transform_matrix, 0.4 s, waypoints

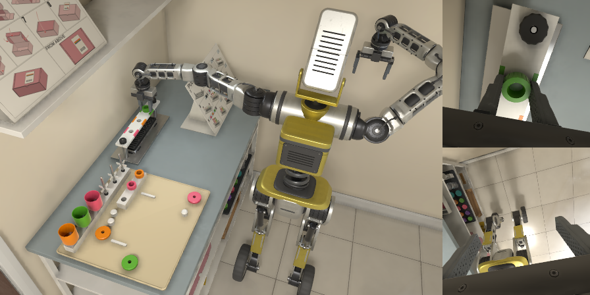R 365 -171 415, 0 0 -100, 0 -100 0, 110. L 144 774 121, 0 0 -100, 5 -100 0, 37. Base. Camera -1074 -34 1250, 68 23 -70, 34 -94 2
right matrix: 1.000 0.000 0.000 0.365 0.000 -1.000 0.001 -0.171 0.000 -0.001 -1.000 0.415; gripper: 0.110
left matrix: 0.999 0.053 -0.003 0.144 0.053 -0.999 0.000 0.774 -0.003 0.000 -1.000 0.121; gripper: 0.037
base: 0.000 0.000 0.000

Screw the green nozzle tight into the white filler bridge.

right matrix: 1.000 0.000 0.000 0.366 0.000 -1.000 0.000 -0.171 0.000 0.000 -1.000 0.415
left matrix: 0.661 -0.751 -0.004 0.144 -0.751 -0.661 -0.006 0.775 0.002 0.007 -1.000 0.120; gripper: 0.000
